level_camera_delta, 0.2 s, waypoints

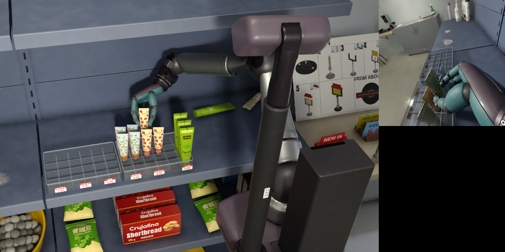R -107 997 1271, 6 62 -78, -100 0 -8, 11, tips 15 28 124, 15 62 125, 6 45 62, -11 42 56, -22 42 51. Base. Camera 1967, 3 62 78, 100 -4 0

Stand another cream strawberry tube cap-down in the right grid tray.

R503513504498500498489t501512497i502490497m500500500r501500500l500500500 B500500500
